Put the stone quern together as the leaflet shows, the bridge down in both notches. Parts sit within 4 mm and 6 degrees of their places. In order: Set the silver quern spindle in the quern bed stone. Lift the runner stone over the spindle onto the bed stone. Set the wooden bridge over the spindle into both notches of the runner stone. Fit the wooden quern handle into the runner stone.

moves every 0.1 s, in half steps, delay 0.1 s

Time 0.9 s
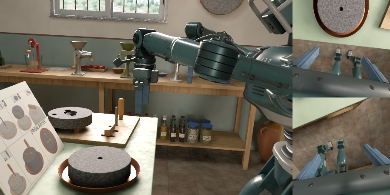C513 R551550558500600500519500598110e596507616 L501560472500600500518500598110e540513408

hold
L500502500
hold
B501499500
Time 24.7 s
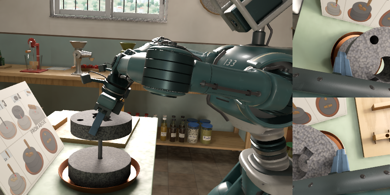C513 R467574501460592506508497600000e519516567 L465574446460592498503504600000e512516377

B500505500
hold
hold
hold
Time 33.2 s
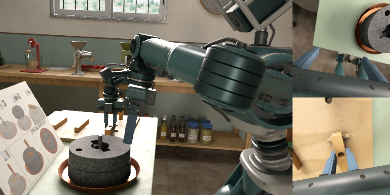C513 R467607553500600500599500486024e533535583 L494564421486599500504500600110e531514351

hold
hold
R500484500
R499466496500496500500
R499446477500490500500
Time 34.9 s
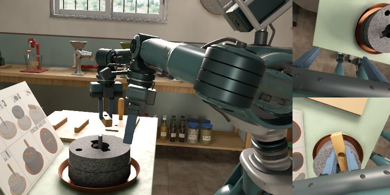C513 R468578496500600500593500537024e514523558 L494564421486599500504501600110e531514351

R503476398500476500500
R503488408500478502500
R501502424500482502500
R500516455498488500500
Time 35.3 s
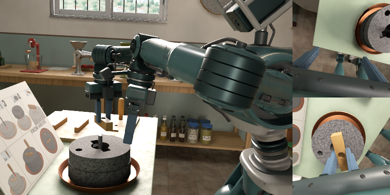C513 R469574475500600500585500553024e508521540 L494564420486599500504501600110e531514351

R500524482498494500500
R499518496
R500506498500498500500
hold
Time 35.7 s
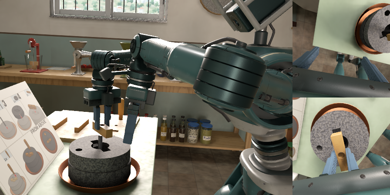C513 R469578471500600500582500557024e507523535 L494564421486599500504501600110e531514351

hold
hold
R496502501
R493504503500502500500
R494508501
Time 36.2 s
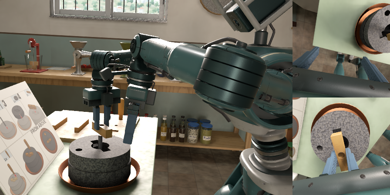C513 R468578471501600500582500557024e507524535 L494564421486599500504500600110e531514351

R496510501
R498510500
R500510500
R500512500
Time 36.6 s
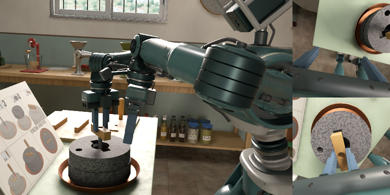C513 R467580471501600500583500556024e507525534 L494564421486599500504500600110e531514351

R500512500
R500510500
R500510500
R500510500
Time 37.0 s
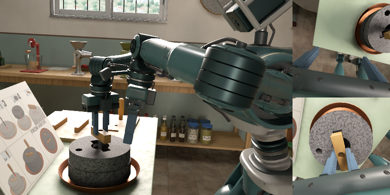C513 R467583471501600500583500556024e507526534 L494564421486599500504500600110e531514351

R500510500
R500510500
R500512500
R500512500
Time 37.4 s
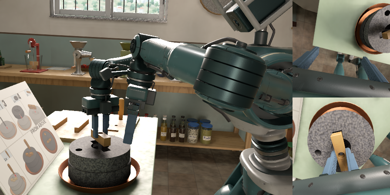C513 R467585471500600500583500556024e507527534 L494564421486599500504500600110e531514351

R500512500
R500510500
R500510500
R500510500
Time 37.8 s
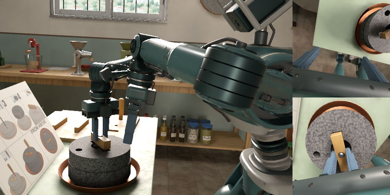C513 R467588471501600500583500556024e507528534 L494564421486599500504500600110e531514351

R500512500
R500510500
R500510500
R500510500
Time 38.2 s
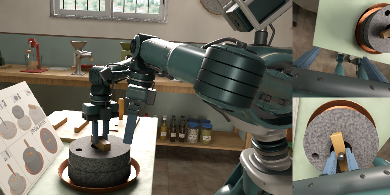C513 R467590471500600500583500556024e507530534 L494564421486599500504500600110e531514351

R500512500
R500510500
R500508500
hold
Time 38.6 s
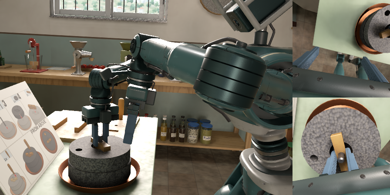C513 R467593471500600500583500556024e507531534 L494564421486599500504501600110e531514351

hold
R500504500500500500517
R500502500 L500500500
hold
R500498500
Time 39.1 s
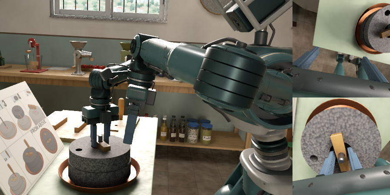C513 R467593471500600500583500556038e507531534 L494564421486599500504501600110e531514351

hold
hold
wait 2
R500486500
R500468500
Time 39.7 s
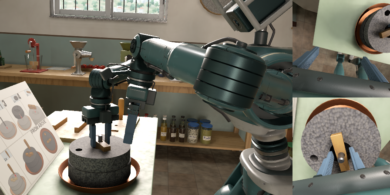C513 R467593471500600500583500556041e507531534 L494564421486599500504500600110e531514351

R500448502
R502438511502500500520
R502444535502498502500
R502458564502498502500
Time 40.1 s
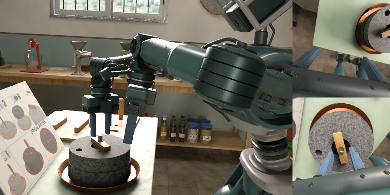C513 R467582472500600500583500556044e507526535 L494564421486599500504500600110e531514351

R503474587502498500500
R504486599504496501500
R503494603504496501500e531490579
R505498606504496501500e537490578
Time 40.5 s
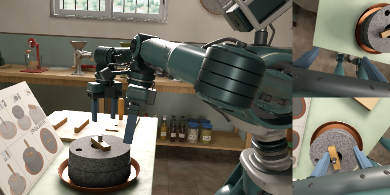C513 R468576489498600502581500558061e511522550 L494564421486599500504500600110e531514351

R505500606503496503500
R505500606
R503498603504498501500
R503498603504496501500
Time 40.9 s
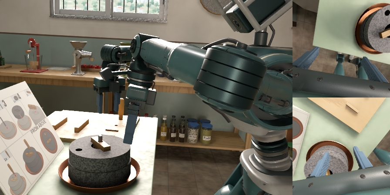C513 R469575513496600504580501560061e520521568 L494564421486599500504500600110e531514351

R503498605503496503500
R505498604503498503500
R505498604503498503500
R503498603504496501500
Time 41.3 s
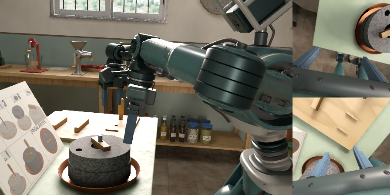C513 R469575536494600506578501562061e530523580 L494564421486599500504500600110e531514351

R503498605504496501500e545500535
R505498606503498503500e548498533
R505498604503498503500
R503500605505496503500
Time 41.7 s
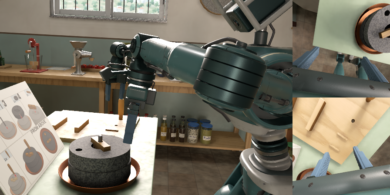C513 R470574560493599508577501564061e541523589 L494563421486599500504500600110e531514351

R503500603
R503498603503498503500
R503498603503496503500
R504500601503496503500
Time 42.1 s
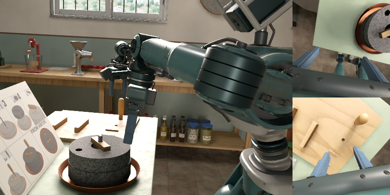C513 R471574583490599510575500566061e549524594 L494564421486599500504500600110e531514351

R504506597503498503500
R503514587503498503500
R502522556504498501500
R502526527
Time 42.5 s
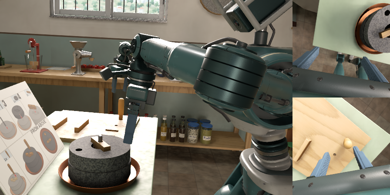C513 R471576604488599512573501568061e552526595 L494564421486599500504500600110e531514351

R500516508
hold
hold
R502512498
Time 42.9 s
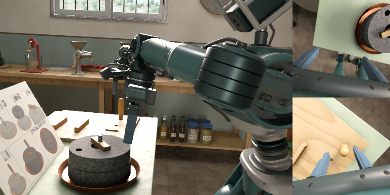C513 R471579608488598513573500568061e553527596 L494564421486599500504500600110e531514351

R506524499
R508542500
R506554499e508508502
R504554499e504508499
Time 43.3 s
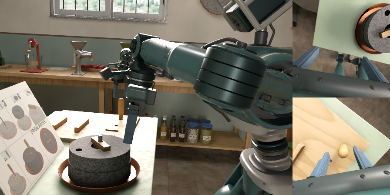C513 R473584608488598513573500568061e554528596 L494564421486599500504500600110e531514351

R502546500e502508500
R502534500
R500522500500500500460
R500514500500500500460
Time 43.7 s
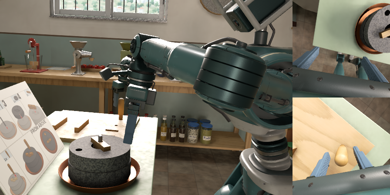C513 R473595608488598513573500568061e554530596 L494564421486599500504501600110e531514351

R500508500500500500460
R500502500500500500460
R500500500500500500461
hold
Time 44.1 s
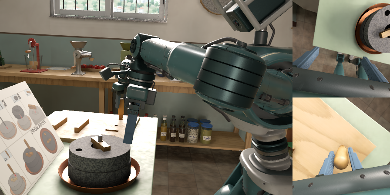C513 R473597608488599513573500568031e553531596 L494564421486599500504500600110e531514351

hold
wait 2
R500484500
R500466500
R499446496500498500500
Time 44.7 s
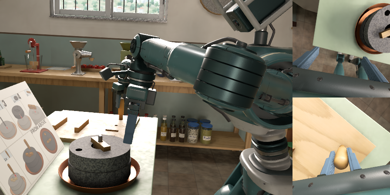C513 R473595608488599513573500568030e554530596 L494564421486599500504501600110e531514351

R497434485
R493438457500496500500
R490450428500492500500
R486464409500490500500
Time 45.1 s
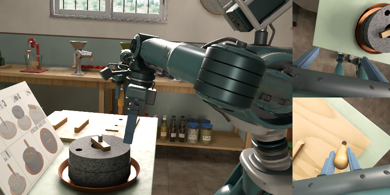C513 R473583603488598513572500570030e554527596 L494564421486599500504501600110e531514351

R486478400500490500500
R485482396500490500500e469484485
R485484396500492500500
R485484394498492500500
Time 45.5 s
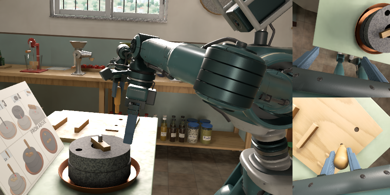C513 R470577582487598512566500575030e549525594 L494564421486599500504501600110e531514351

R485484396498490500500
R484484398500490500500
R483484394500490500500
R485484396500490500500
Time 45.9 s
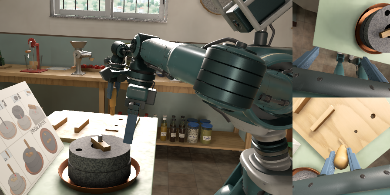C513 R466573558486598511561500580030e540523588 L494563421486599500504501600110e531514351

R485484396498490500500
R485484396498492500500
R485484394500492500500e447482443
R485484396500490500500e450482439
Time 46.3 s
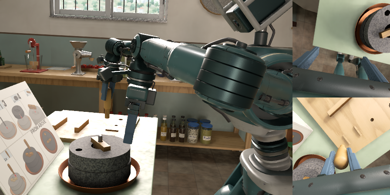C513 R463569535486598510555500584030e528520578 L494564421486599500504501600110e531514351

R485484396500490500500e452486434
R485486396500490500500e456486431
R485484396500490500500
R485484396500492500500
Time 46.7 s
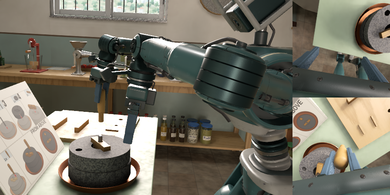C513 R460566512485598509548499587030e517517563 L494564421486599500504501600110e531514351

R485484396500490502500
R485484396498490502500
R483486396498490502500
R484492398500490502500
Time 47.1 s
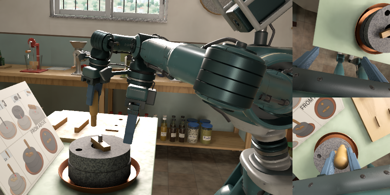C513 R457563488485599508542500591030e510515543 L494564421486599500504501600110e531514351

R485502396500490500500
R486520409500492500500
R490536428500494502500
R493540459500494502500
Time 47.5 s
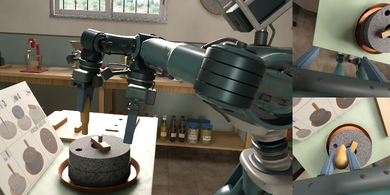C513 R454563466485599507536499593030e507515522 L494564421486599500504501600110e531514351

R497534485
R498520498
hold
hold
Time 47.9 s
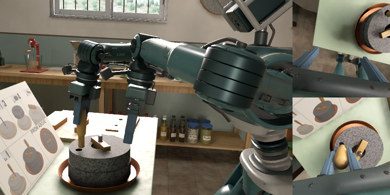C513 R453570460484598506533500594030e507519516 L494564421486599500504501600110e531514351

hold
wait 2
R496500501
R492502500
R492506500
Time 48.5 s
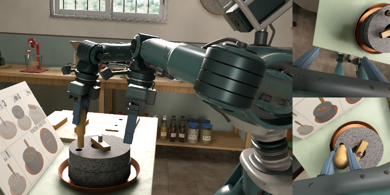C513 R452571461484598506533500594030e507519516 L494564421486599500504501600110e531514351

R494508501
R496508501
R498508500
R500510500
